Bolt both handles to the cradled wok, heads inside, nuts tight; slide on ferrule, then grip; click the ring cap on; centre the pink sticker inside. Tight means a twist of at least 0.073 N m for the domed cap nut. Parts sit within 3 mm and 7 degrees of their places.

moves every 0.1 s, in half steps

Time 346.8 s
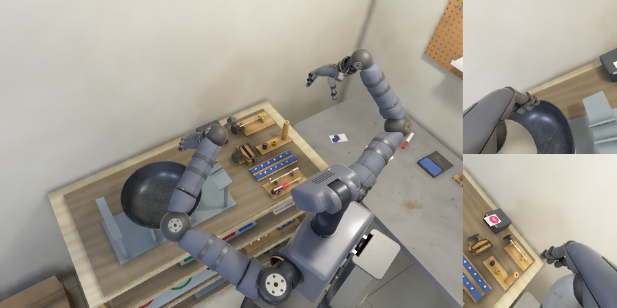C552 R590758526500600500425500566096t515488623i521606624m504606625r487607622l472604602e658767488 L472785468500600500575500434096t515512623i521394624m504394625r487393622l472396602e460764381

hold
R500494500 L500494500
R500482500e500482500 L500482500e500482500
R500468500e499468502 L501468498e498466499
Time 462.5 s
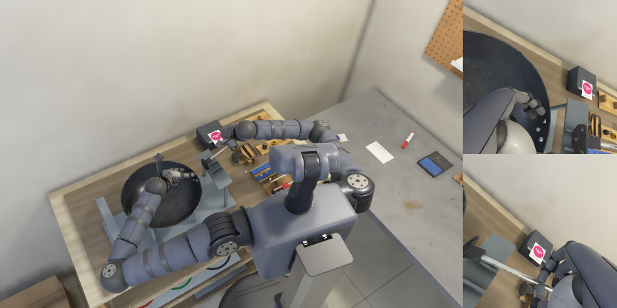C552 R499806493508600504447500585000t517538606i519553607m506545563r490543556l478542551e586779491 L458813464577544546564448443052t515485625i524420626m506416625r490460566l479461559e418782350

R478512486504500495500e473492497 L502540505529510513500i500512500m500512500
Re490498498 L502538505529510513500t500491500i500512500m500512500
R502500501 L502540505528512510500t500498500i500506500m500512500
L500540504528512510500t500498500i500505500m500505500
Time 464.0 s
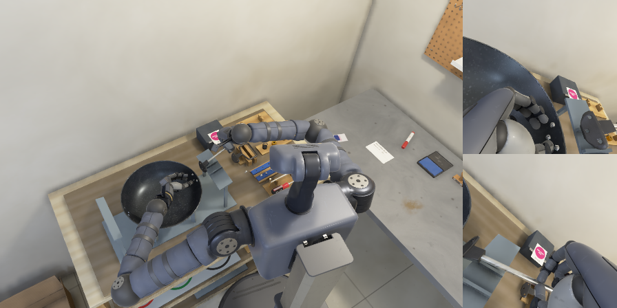C552 R498807492509599506447500584000t517538606i519553607m506545563r490543556l478542551e583778490 L458826466577539550561479423024t515473624i523434625m506434625r490460566l479461559e424794344

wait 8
Lm498508501
hold
Lm498509500
Lm499506499
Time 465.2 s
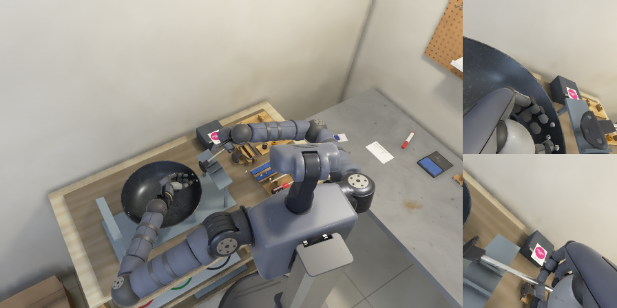C552 R498807492509599506447500584000t517538606i519553607m506545563r490543556l478542551e583778490 L458826466577539550561479423020t515473624i523434625m504442626r490460566l479461559e424794344

hold
hold
hold
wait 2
R498514499501502498500 L505502502502502501500
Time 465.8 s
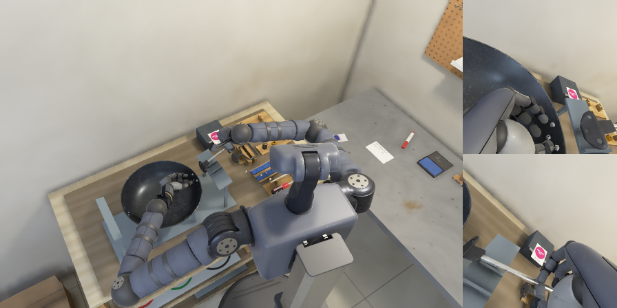C552 R498807492509599506447500584000t517538606i519553607m506545563r490543556l478542551e583778490 L458826466577539550561479423018t515473624i523434625m504446625r490460566l479461559e424794344

R497528497499504497500 L509504504505502502500
R495538496499504497500 L510506507506500505500
R495538496502504496500 L513508506505500504500
R495530496 L511506505504500502500
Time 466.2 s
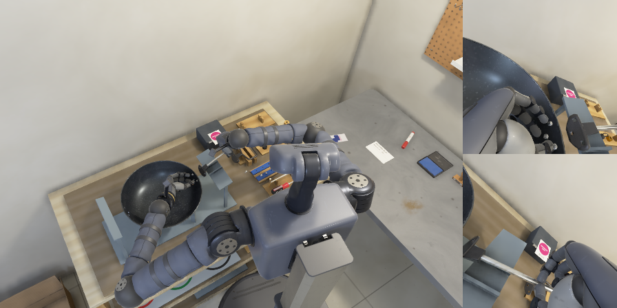C552 R497814491512599506449501586000t517538606i519553607m506545563r490543556l478542551e581781489 L460828467577539551560484422018t515473624i523434625m504446625r490460566l479461559e426799344

R494522495 L507504503
R494516495 L505502502
R494514495 L505502502
R492510494
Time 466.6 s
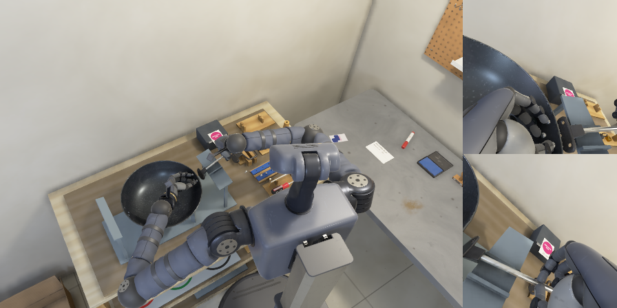C552 R495818490512599506449501586000t517538606i519553607m506545563r490543556l478542551e579783488 L462828468576539552561485422018t515473624i523434625m504446625r490460566l479461559e428801345

R490508493501500498500 L502502501
R488506492502500495500
R490506493502500495500
R490502493502500496500
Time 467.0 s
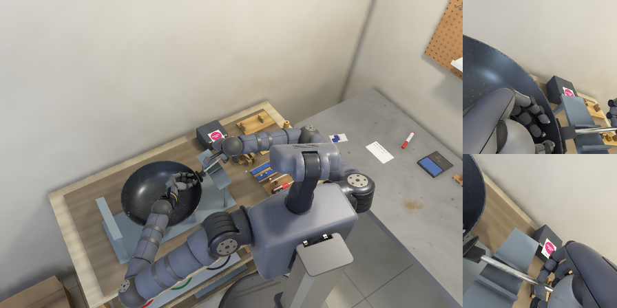C552 R493820489515599507449501586000t517538606i519553607m506545563r490543556l478542551e576784487 L462829468576539552560485422018t515473624i523434625m504446625r490460566l479461559e428802345

R494502495503500497500
R495502496
R499500497 L502500501
hold
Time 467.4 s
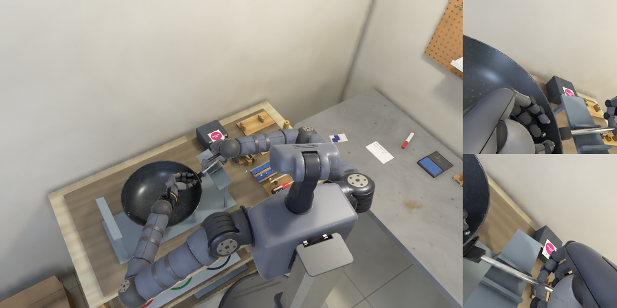C552 R492820488516598509449501586000t517538606i519553607m506545563r490543556l478542551e574783486 L462829468576539552560485422018t515473624i523434625m504446625r490460566l479461559e428802345

hold
R500498500497502501500
hold
R497500501
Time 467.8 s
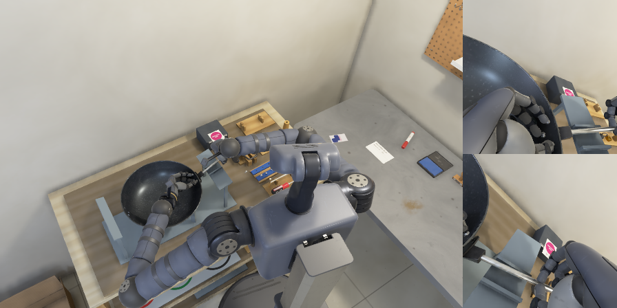C552 R492820488516598508450501587000t517538606i519553607m506545563r490543556l478542551e574783486 L462829468576539552560485422018t515473624i523434625m504446625r490460566l479461559e428802345

R497502501499500502500 L500500500
hold
R501502498499500502500 L500500500501500503500
R502502496498500504500
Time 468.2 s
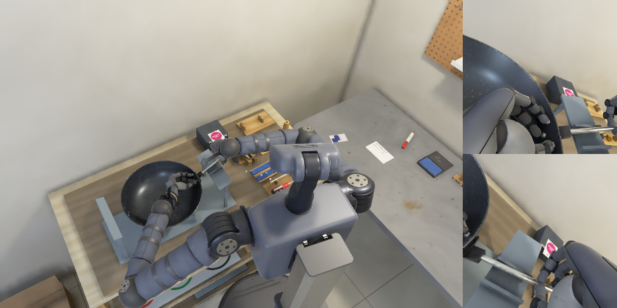C552 R492821488515599507450501587000t517538606i519553607m506545563r490543556l478542551e574784486 L462829468576539552561485422018t515473624i523434625m504446625r490460566l479461559e428802345

R503500499
L502500501
R499498502499500502500
R499500502
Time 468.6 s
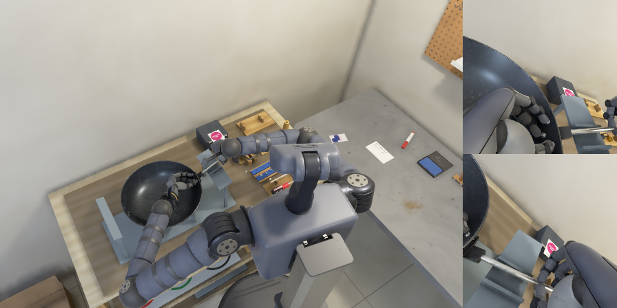C552 R492821488513599506450501587000t517538606i519553607m506545563r490543556l478542551e575784486 L462829468576539552561486422018t515473624i523434625m504446625r490460566l479461559e428803345

R499502502497500501500 Lm501500500
R500504500
R501504498499500502500
R502502496498500504500
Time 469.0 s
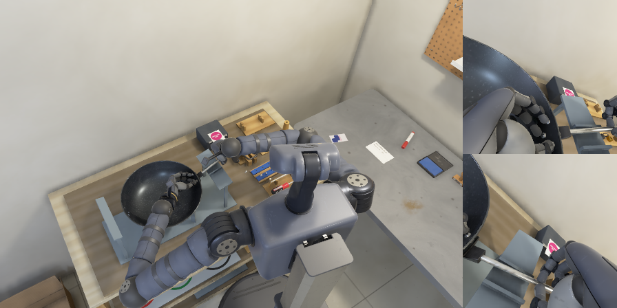C552 R492822488513599505450502587000t517538606i519553607m506545563r490543556l478542551e575785486 L462829468576539552561486422018t515473624i523434625m505446625r490460566l479461559e428803345

hold
R502498501499500502500
R501498503499500502500
R499500502 L502500501
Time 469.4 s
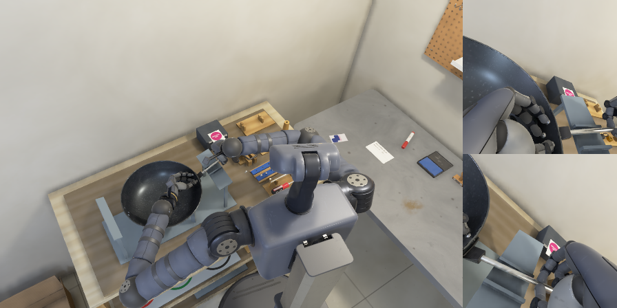C552 R492821488511599504450502587000t517538606i519553608m506545563r490543556l478542551e576786486 L462829468576539552561486422018t515473624i523434625m505446625r490460566l479461559e428803345

R499502502499500502500
R500504500 Lm499500500
R501504498498500504500 Lm499499501
hold
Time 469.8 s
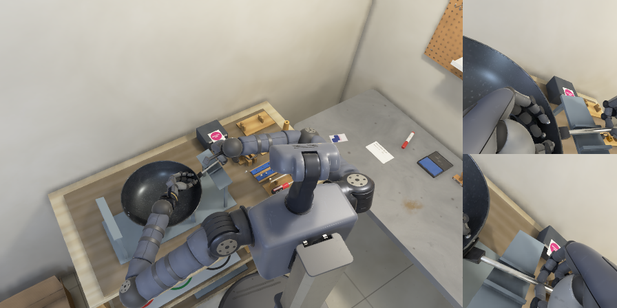C552 R491822488510599504450502586000t517538606i519553608m506545563r490543556l478542551e577786486 L462829468576539552561486422018t515473624i524434625m504446625r490460566l479461559e428803345

R501498498
R501498498499500502500 Lm500498501
R500500500
R499502502498500504500e501494503 Lm500499500
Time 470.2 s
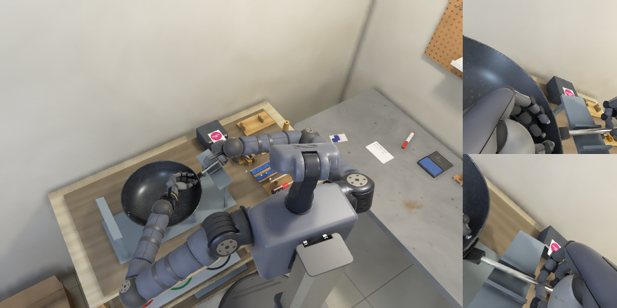C552 R491822488509600503450502587000t517538606i519553608m506545563r490543556l478542551e577787486 L462829468576539552561486422019t515473624i524433625m504445626r490460566l479461559e428803345

Re501494503 Lm500501500
R500500500
R501502498497500501500
R501502498497500503500 Lm500501499
